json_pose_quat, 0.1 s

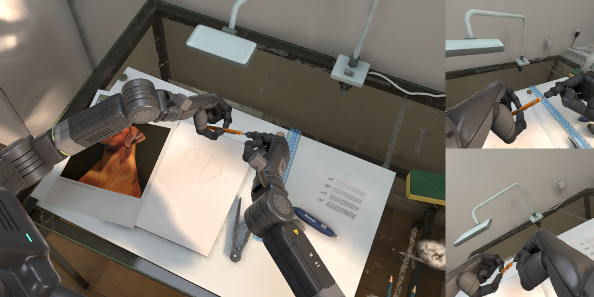R 587 -159 144, 44 79 -42, 87 -49 0, 0, tips 21 44 81, 17 48 125, 6 44 74, -10 40 67, -22 38 59. L 598 -95 106, -9 -64 -77, -99 13 0, 0, tips 17 -36 105, 19 -54 108, 6 -45 62, -10 -43 56, -22 -42 51. Camera 65 -330 1019, 46 21 -86, 41 -91 0
{"right": {"position": [0.587, -0.159, 0.144], "rotation": [0.272, -0.728, -0.424, -0.464], "gripper": 0.000, "thumb": [0.021, 0.044, 0.081], "index": [0.017, 0.048, 0.125], "middle": [0.006, 0.044, 0.074], "ring": [-0.010, 0.040, 0.067], "little": [-0.022, 0.038, 0.059]}, "left": {"position": [0.598, -0.095, 0.106], "rotation": [0.258, 0.619, -0.707, 0.225], "gripper": 0.000, "thumb": [0.017, -0.036, 0.105], "index": [0.019, -0.054, 0.108], "middle": [0.006, -0.045, 0.062], "ring": [-0.010, -0.043, 0.056], "little": [-0.022, -0.042, 0.051]}}

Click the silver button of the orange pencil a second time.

{"right": {"position": [0.586, -0.182, 0.153], "rotation": [0.272, -0.728, -0.425, -0.464], "thumb": [0.021, 0.044, 0.080], "index": [0.016, 0.049, 0.125], "middle": [0.006, 0.043, 0.074], "ring": [-0.010, 0.040, 0.066]}, "left": {"position": [0.593, -0.094, 0.098], "rotation": [0.229, 0.613, -0.729, 0.200], "thumb": [0.019, -0.042, 0.102], "index": [0.020, -0.048, 0.104], "little": [-0.021, -0.042, 0.051]}}
